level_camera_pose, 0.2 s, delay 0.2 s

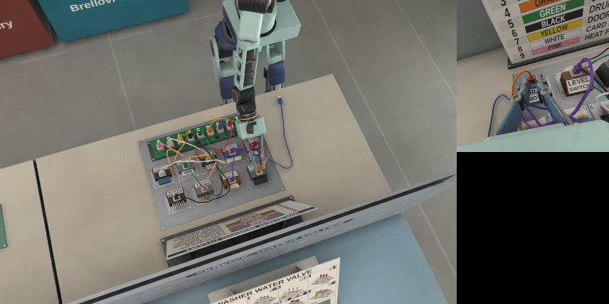R 164 1458 528, 24 63 -73, -95 0 -32, 15. Base. Camera 1550, 3 93 37, 100 -3 0
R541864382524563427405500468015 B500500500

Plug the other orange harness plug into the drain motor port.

R541865381524563426405500468000
